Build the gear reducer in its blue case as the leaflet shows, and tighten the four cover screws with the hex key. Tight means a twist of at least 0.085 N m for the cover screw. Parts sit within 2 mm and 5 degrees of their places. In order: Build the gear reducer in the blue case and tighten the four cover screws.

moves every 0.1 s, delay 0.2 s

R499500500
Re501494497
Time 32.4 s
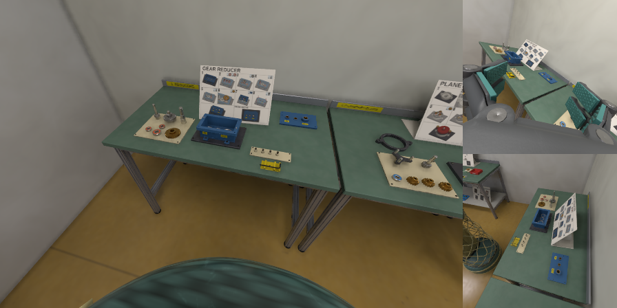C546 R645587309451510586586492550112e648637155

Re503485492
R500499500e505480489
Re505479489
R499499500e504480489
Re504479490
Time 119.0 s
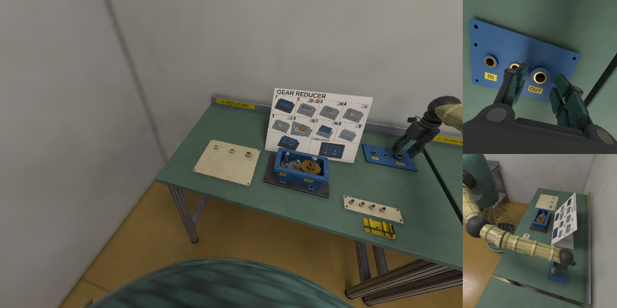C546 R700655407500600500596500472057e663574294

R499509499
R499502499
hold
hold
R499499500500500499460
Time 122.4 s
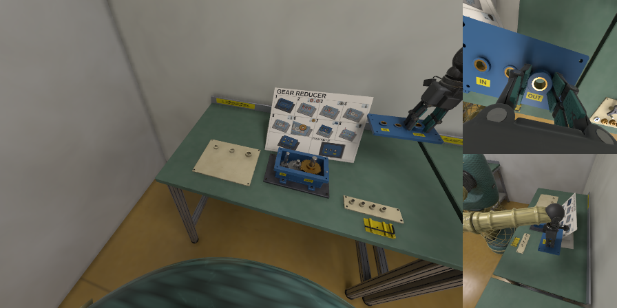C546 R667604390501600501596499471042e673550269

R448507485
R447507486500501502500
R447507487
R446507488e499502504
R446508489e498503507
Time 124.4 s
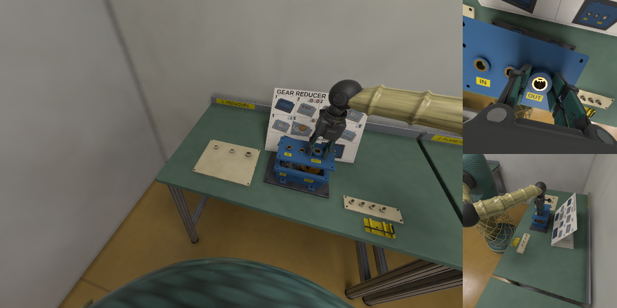C546 R582626378498600500595502469042e663551289

hold
R499497500
hold
R500498500
hold
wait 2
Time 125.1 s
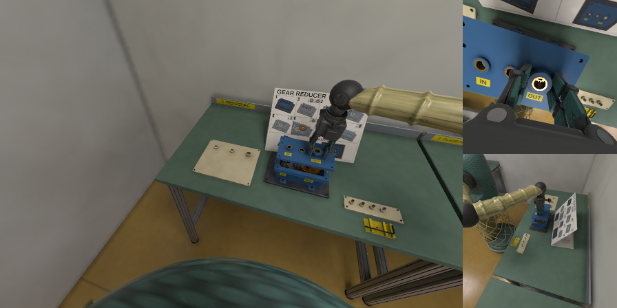C546 R582626378497600501595503470042e664551289

R499498498
R499501497
R500504498501501502500
R500506498
R500507498500500501500
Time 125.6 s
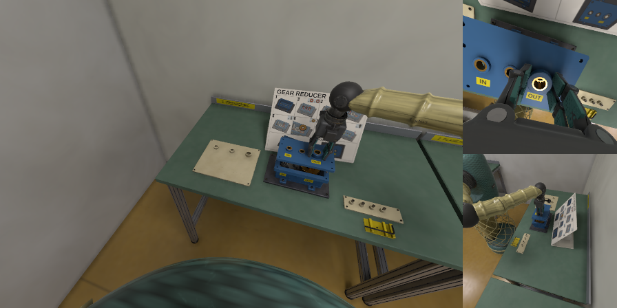C546 R582628378497600501595503469042e664551289

R499507499
R498507500
R499506500
R499506499
R499507499
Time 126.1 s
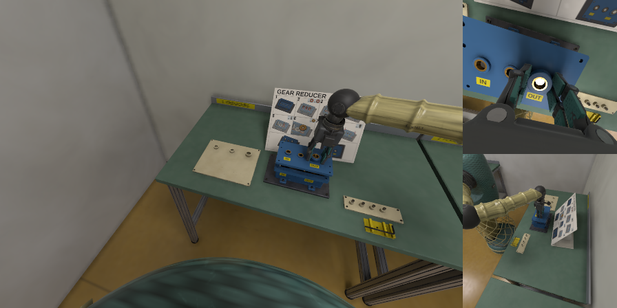C546 R582633378497600501595504469042e664553289

R499508499
R499508499
R499507499
R499506499
R499503499
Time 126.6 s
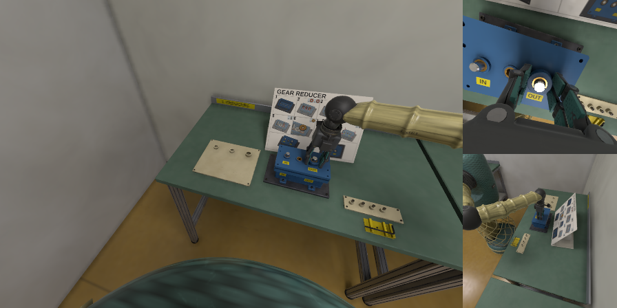C546 R582639378497600501595504469042e664555290

hold
hold
R499497500
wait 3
R499500500500500500512
hold
hold
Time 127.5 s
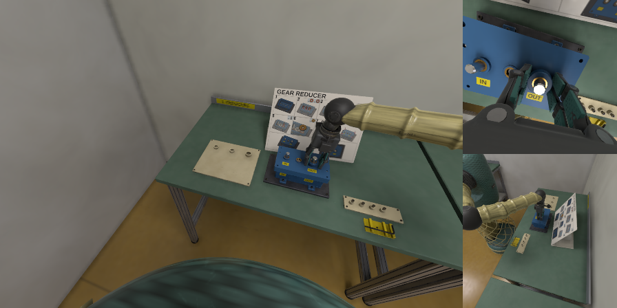C546 R582640378497600501595504469042e664556290

hold
hold
hold
R500494499
R500482499
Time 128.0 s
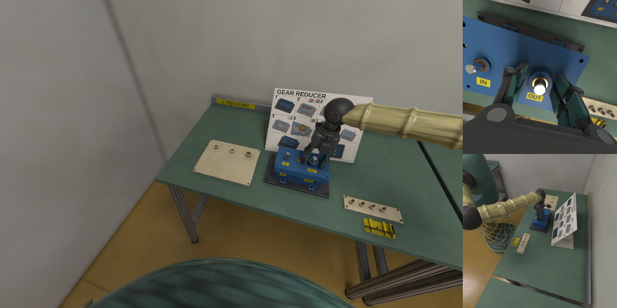C546 R582640378497600501595503469054e664556291

R501470498500498500500
R504465494500494500500
R509471491500485500500
R513486489501470500500e510501483
R515500488501458499500e511510484
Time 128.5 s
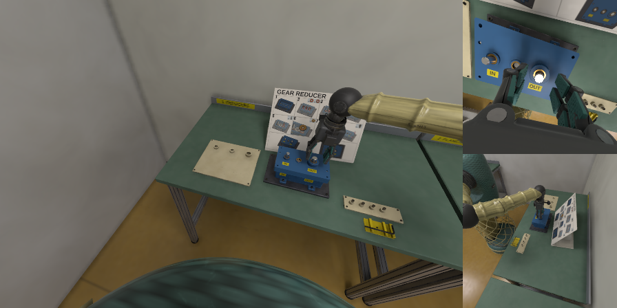C546 R583629377497600501596504473054e665551287

R516507486501454499500
R517509485501453499500
R518509484501453499500
R519510484500454499500
R519510484500454499500e511511479
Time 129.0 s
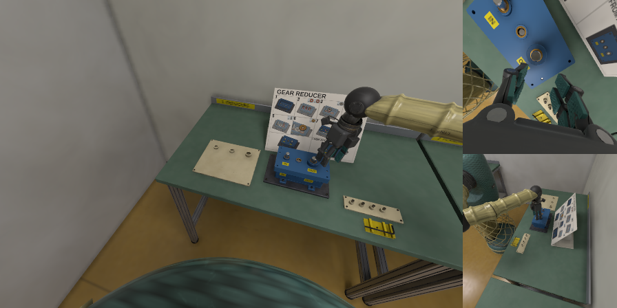C546 R591628370497600501590502544054e670554278

R519510484500453499500e511512478
R519510483501453499500e510509477
R518510483500454499500e510508477
R518509484500454499500e508507479
R519510485500453499500e508508478
